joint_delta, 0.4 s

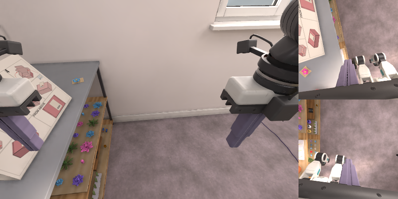R joints 127 56 -106 127 116 -91 69, 331 -214 211, 0 0 -100, 0 -100 0, 0. L joints 113 64 -90 125 110 -101 63, 343 257 212, 0 0 -100, 0 -100 0, 0. Torso joints 303. Base. Camera 154 -4 500, 76 -3 -65, -4 -100 0

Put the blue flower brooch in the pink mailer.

R498499499497499500498500 L499499499497499500498505 B519500500
